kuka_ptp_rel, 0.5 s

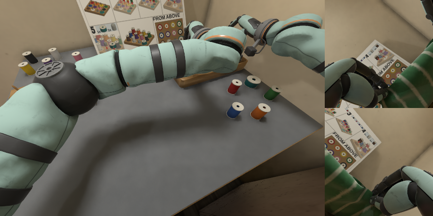R joints 91 73 -53 86 63 -29 42, 795 -248 103, 60 21 -77, 72 26 64, 0, tips 14 38 102, 18 49 106, 4 49 105. L joints 119 17 -70 71 51 -112 122, 727 -91 110, 63 13 -77, -75 -15 -64, 0, tips 13 -37 102, 18 -47 105, 3 -47 104. Torso joints 53. Base. Head 0 28. Camera 305 -2 314, 60 0 -80, 0 -100 0

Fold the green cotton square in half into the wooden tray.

R: PTP_REL {A1 3.79, A2 0.06, A3 -3.28, A4 -1.81, A5 8.41, A6 -3.48, A7 -4.51}
L: PTP_REL {A1 0.28, A2 -0.07, A3 1.97, A4 -1.06, A5 3.08, A6 0.39, A7 -2.16}
